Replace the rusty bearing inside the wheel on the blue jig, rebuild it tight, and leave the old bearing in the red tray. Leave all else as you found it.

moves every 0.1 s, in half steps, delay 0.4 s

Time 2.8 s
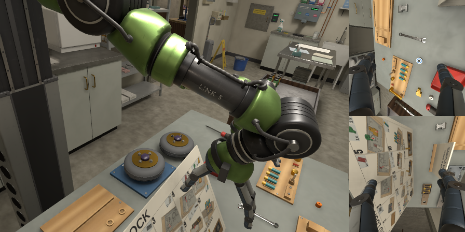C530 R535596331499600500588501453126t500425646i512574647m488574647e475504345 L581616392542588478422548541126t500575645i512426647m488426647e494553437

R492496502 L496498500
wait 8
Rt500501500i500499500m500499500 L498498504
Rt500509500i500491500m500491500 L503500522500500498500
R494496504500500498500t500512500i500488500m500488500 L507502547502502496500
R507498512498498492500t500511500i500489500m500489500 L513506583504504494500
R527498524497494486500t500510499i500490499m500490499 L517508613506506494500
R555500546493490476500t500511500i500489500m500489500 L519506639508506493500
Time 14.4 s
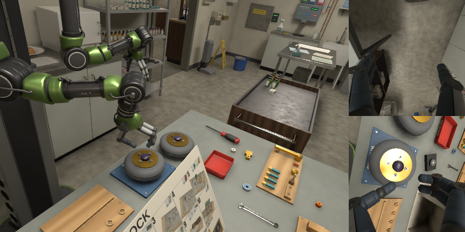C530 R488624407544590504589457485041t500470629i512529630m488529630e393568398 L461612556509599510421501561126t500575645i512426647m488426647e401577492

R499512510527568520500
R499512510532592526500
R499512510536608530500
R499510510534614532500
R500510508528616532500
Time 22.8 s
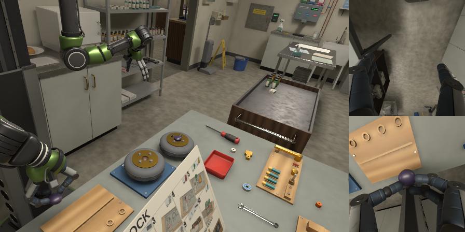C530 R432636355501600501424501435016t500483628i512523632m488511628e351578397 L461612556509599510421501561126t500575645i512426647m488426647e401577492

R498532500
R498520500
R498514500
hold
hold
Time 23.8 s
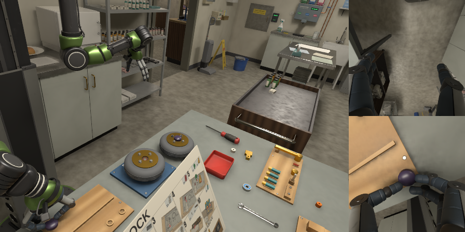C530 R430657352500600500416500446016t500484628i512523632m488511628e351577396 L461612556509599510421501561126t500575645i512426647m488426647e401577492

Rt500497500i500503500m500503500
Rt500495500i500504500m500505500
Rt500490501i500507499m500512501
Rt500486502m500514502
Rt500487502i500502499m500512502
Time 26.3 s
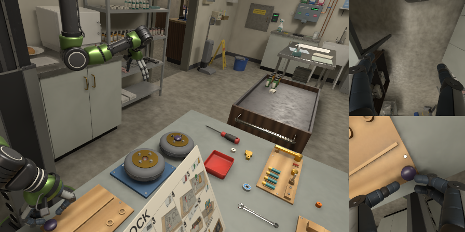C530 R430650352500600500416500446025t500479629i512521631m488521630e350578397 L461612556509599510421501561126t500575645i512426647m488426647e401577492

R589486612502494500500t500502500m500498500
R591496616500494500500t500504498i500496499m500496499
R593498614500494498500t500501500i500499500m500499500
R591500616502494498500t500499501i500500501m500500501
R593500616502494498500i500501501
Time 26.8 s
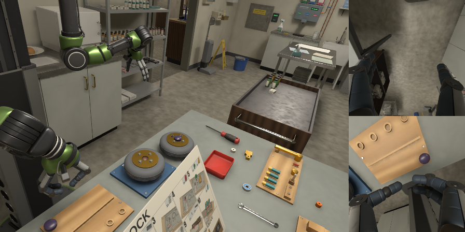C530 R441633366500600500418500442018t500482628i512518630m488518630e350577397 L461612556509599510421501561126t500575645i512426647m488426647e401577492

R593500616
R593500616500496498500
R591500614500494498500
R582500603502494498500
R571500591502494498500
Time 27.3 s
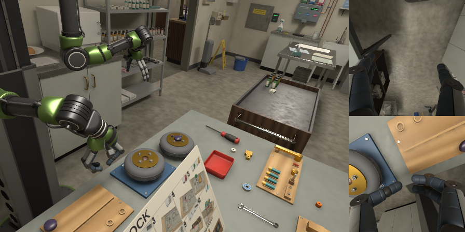C530 R461633390499600500421499439017t500483629i512517631m488517631e361577394 L461612556509599510421501561126t500575645i512426647m488426647e401577492

R554504567502494498500
R537510548
R518514525500496498500
R507516512500496498500
hold
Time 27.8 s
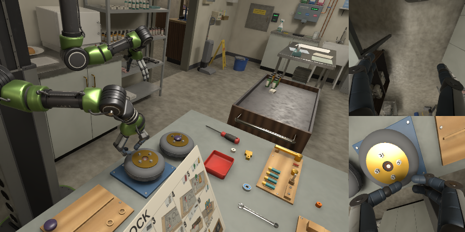C530 R480634413500600500423500436017t500482629i512517631m488517631e378574397 L461612556509599510421501561126t500575645i512426647m488426647e401577492

R498506500
hold
hold
hold
hold
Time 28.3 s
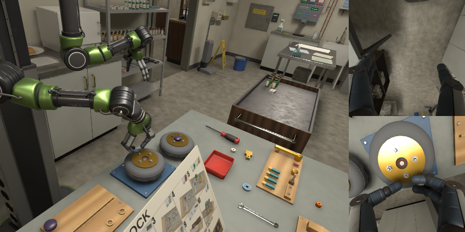C530 R483637418500600500425500433017t500482629i512517631m488517631e384572399 L461612556509599510421501561126t500575645i512426647m488426647e401577492

hold
hold
R496498498
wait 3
R498506500500496500500
R498512500500492500500
R498520498500488500500
R496522498500488500500
R496520498
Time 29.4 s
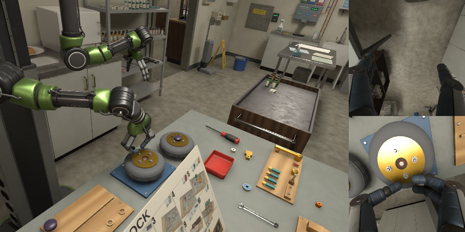C530 R483637418500600500425500433017t500482629i512517631m488517631e384572399 L461612556509599510421501561126t500575645i512426647m488426647e401577492

R498514500
R498506500500498500500
R498502500
hold
hold
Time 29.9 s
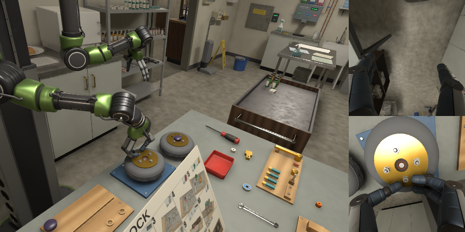C530 R483641418500600500430500428017t500482629i512517631m488517631e386571399 L461612556509599510421501561126t500575645i512426647m488426647e401577492

hold
Rt500505500i500495500m500495500
hold
Rt500505500i500495500m500495500
Rt500505500i500495500m500495500
Rt500505500i500495500m500495500
Rt500501500i500495500m500495500
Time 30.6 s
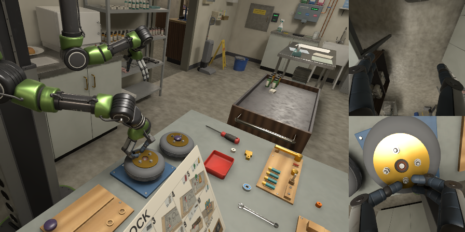C530 R483642418500600500431500428013t500484629i512515631m488515631e386571399 L461612556509599510421501561126t500575645i512426647m488426647e401577492

Rt500499500i500495500m500495500
Rt500504497i500497498m500498498
R496500498500476500500m500499498
R496500496500430500500t500506497i500497497m500499498
R496500494500390500500t500504499i500497498
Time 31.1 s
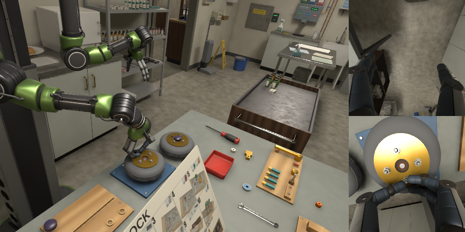C530 R483642418500600500431500428002t500489630i512509631m488508631e386571399 L461612556509599510421501561126t500575645i512426647m488426647e401577492

R497500492500366500500i500496498
R499500492500360498500t500504499m500499500
R499500492500358496500t500504498i500494497
R500500492500358496500t500505498m500498500
R500500492498356494500
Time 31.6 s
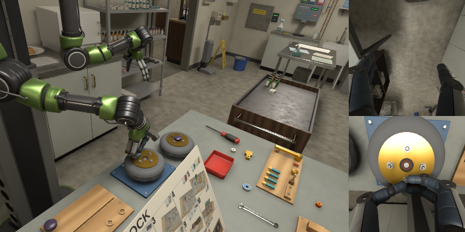C530 R483642417500600499466499406000t500491628i512509631m488506629e391569398 L461612556509599510421501561126t500575645i512426647m488426647e401577492

R502500494495356492500t500506497i500493496m500498499
R502500496493358492500
R502500496491358491500t500507496i500491495m500498498
R502500498488358495500
R504500500486358497500
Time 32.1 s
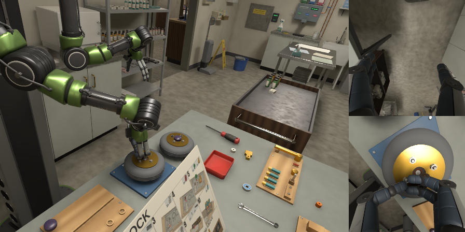C530 R484642416505600500564497424000t500492628i512510631m488504629e409558398 L461612556509599510421501561126t500575645i512426647m488426647e401577492

R504498502484358499500t500508496i500489494m500498499
R504500502486356501500
R502500504486356503500
R502500504488356505500t500509495i500488493m500497499
R500500506488356505500
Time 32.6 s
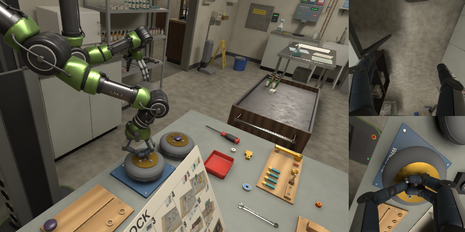C530 R485642416509600502598491517000t500492628i512510631m488503627e419548405 L461612556509599510421501561126t500575645i512426647m488426647e401577492

R500500506490356505500t500510493i500487492m500497498
R498500506492356505500
R496502506494358504500t500511493i500486492m500496498
R494502504496358502500
R492500503498356498500t500512492i500485491m500496497
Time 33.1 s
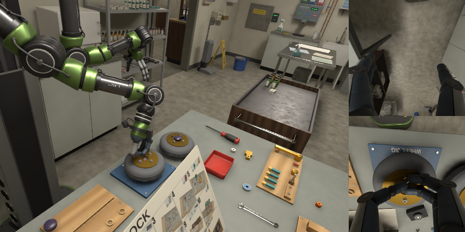C530 R486641417504600502533497594000t500492628i512510631m488501627e413553411 L461612556509599510421501561126t500575645i512426647m488426647e401577492

R492500503500356498500
R490500501500360496500
R490500499500368496500t500514491i500484490m500495497
R492500500500384494500
R494500498500422494500
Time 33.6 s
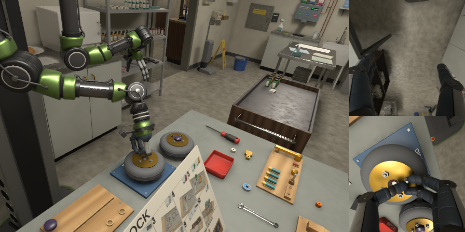C530 R485641418498600501435498576000t500492628i512510631m488500627e395566409 L461612556509599510421501561126t500575645i512426647m488426647e401577492

Rt500515490i500482489m500495496
hold
Rt500516488i500481488m500494495
hold
hold
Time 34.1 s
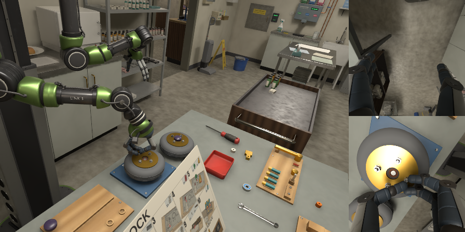C530 R484641418499600499400499503000t500493628i512510632m488500627e384572402 L461612556509599510421501561126t500575645i512426647m488426647e401577492

Rt500508495i500490495m500497498
Rt500499500i500499500m500501500
R498496500500508500500t500498500i500502500m500502500
R498492500500516500500t500497500i500503500m500503500
R500490500502544500500t500496500i500505500m500504500
R502490500502578500500t500492501i500507500m500512502
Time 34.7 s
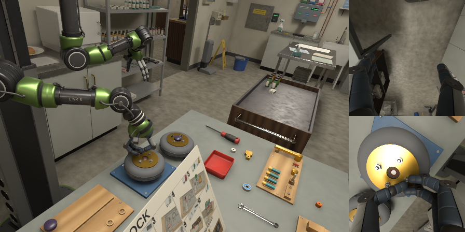C530 R484641418500600500400500501000t500493628i512510632m488500627e383572402 L461612556509599510421501561126t500575645i512426647m488426647e401577492

R504492498500610500500i500505499m500513502
R506494498498630500500i500503499m500511502
R508494497498640498500t500497501m500506502
R506496494498644498500
R504496492500646498500t500499500
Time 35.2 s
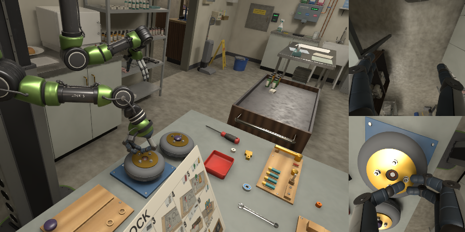C530 R484640418499600501405499530008t500486629i512516631m488508628e384572403 L461612556509599510421501561126t500575645i512426647m488426647e401577492

R502496492500646496500
R498496492502646496500m500501500
R497496490502646496500
R495496490504646496500
R493496492506646496500
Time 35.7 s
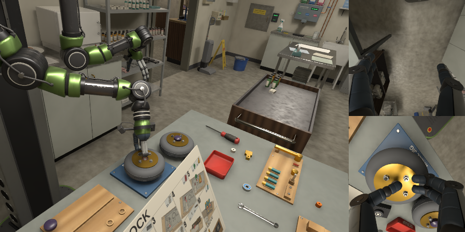C530 R486640417501600501477499597017t500482630i512517631m488516630e399564410 L461612556509599510421501561126t500575645i512426647m488426647e401577492

R491498491508646497500
R490498493508646498500
R490496493508646500500
R490496495510646503500
R488496497510646505500
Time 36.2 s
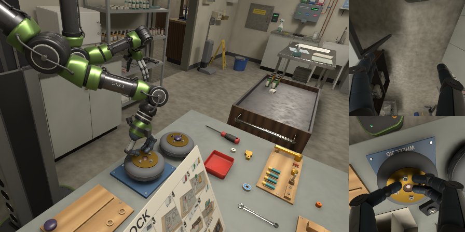C530 R486640416506600501575495566018t500482629i512517631m488517630e417550411 L461612556509599510421501561126t500575645i512426647m488426647e401577492

R488498499510646507500
R488498501508646506500
R490498503505646508500
R490500505504646506500
R492502505504646506500
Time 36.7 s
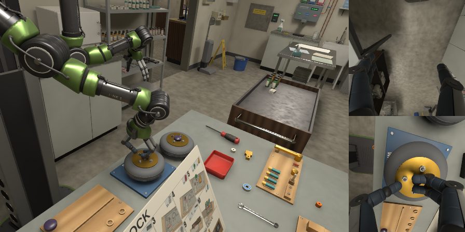C530 R485640415506600500593494464018t500482629i512517631m488517630e419549403 L461612556509599510421501561126t500575645i512426647m488426647e401577492

R494504506504646504500
R496508506502646500500
R496508508502628498500
R496506506502584498500
hold
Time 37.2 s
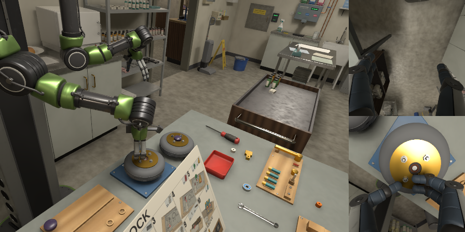C530 R483640416500600499513499401018t500482629i512517631m488517630e403562397 L461612556509599510421501561126t500575645i512426647m488426647e401577492

hold
hold
hold
Rt500502500i500497500m500498500
Rt500505500i500495500m500495500
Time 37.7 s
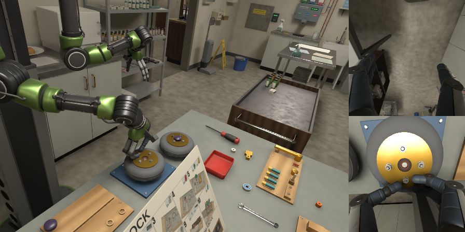C530 R483641417499600501446500416018t500482629i512517631m488517630e389570398 L461612556509599510421501561126t500575645i512426647m488426647e401577492

Ri500495500
R498498500t500505500i500495500m500495500
Rt500505500i500495500m500495500
Rt500505500i500495500m500495500
Rt500505500i500495500m500495500
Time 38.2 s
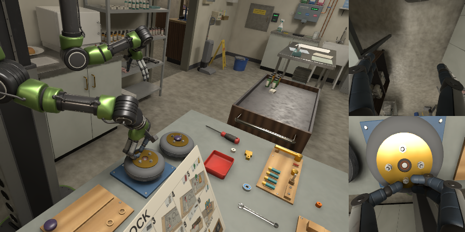C530 R483642417500600500446500416012t500485629i512514631m488514631e389570398 L461612556509599510421501561126t500575645i512426647m488426647e401577492

Rt500499500i500499500m500495500
Rt500501499i500498498m500500499
Rt500503498i500497498m500499499
R498500498500496500500
R496500496498460500500i500497498m500499499
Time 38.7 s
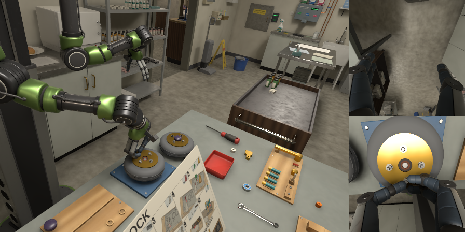C530 R483641417500600500446500416001t500491630i512510632m488508631e389570398 L461612556509599510421501561126t500575645i512426647m488426647e401577492

R496500494498414500500t500504498i500496498m500499499
R497500492498374498500i500495497m500498499
R499500492500358496500
R500500492500352496500t500505497i500494497
R500500494500352494500
R500500494496350494500t500505498
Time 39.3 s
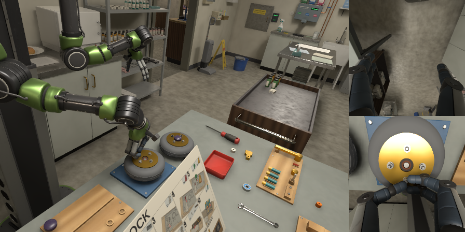C530 R483641417500600499464499407000t500492628i512510631m488506629e392568398 L461612556509599510421501561126t500575645i512426647m488426647e401577492

R500500496495350492500
R502500498492350494500
R502500498490350495500
R504500500488352497500
R502500500486352499500
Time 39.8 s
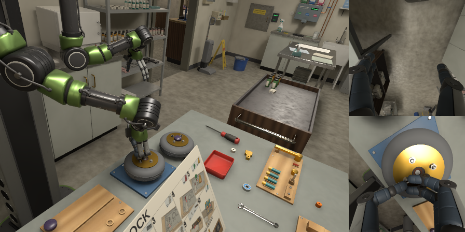C530 R484641416505600500564497423000t500492628i512510631m488504629e410557398 L461612556509599510421501561126t500575645i512426647m488426647e401577492

R502500502486350501500
R502500504486350503500
R500500506488350505500t500504498i500492496m500499500
R500500506490350507500
R498500506492350507500
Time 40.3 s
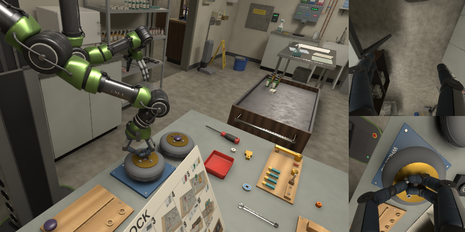C530 R486641415509600502597491522000t500492628i512510631m488504629e420547406 L461612556509599510421501561126t500575645i512426647m488426647e401577492

R498500506492350505500
R494502506494350502500
R492502505496350500500
R490502503498350498500
R490500503498350498500
